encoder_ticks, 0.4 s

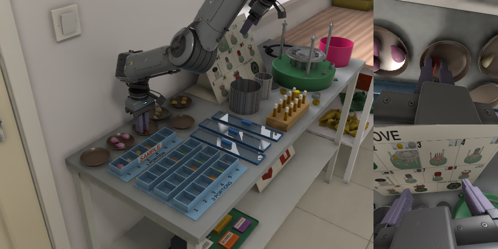R joints 6 64 -40 133 -53 -64 110, 349 -277 255, 48 -7 -87, 8 -99 12, 94. L joints 17 23 -25 60 -54 -55 64, 442 280 21, 0 0 -100, -7 -100 0, 15. Torso joints 627. Base. Camera -356 1075 739, 51 -67 -53, -80 -60 0
2111,2773,1593,3566,1444,1322,3296,94,2246,2307,1764,2734,1432,1420,2780,15,627,0,0,2048

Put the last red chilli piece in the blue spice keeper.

2111,2773,1593,3566,1444,1322,3297,94,2247,2306,1758,2724,1443,1426,2772,15,627,0,0,2048
